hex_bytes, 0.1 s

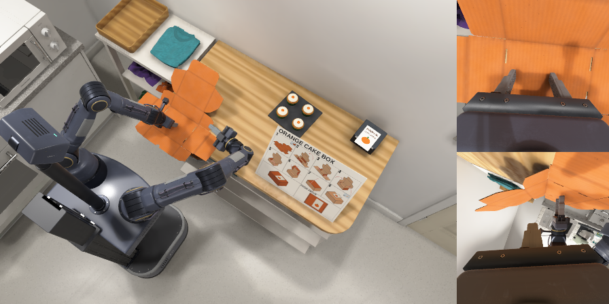R -83 1545 759, -66 21 73, -59 46 -66, 0. L -301 1654 849, 24 91 34, 82 1 -58, 68. Base. Camera 1671, 0 93 38, 100 0 0

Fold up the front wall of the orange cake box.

75E9287B68237C2663FFF8078008008057727F6619800800800
